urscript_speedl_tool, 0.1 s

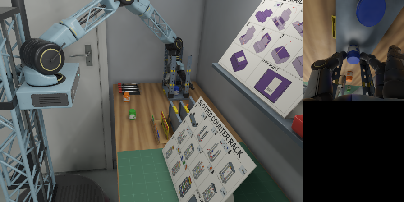R 178 654 1469, 9 96 -27, 95 0 32, 38, tips 0 -32 176, 30 108 171, 0 30 178, -30 103 174. Base. Camera 1509, 1 45 89, 100 -3 0

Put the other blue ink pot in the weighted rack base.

speedl(in_tool([0.000, 0.000, 0.000, 0.00, 0.00, 0.00]), a=5)
rq_move(178)
set_thumb([0.000, -0.035, 0.000])
set_index([0.000, 0.039, -0.030])
set_middle([0.000, 0.033, 0.002])
set_ring([0.000, 0.050, -0.033])
set_base([0.000, 0.000, 0.00])
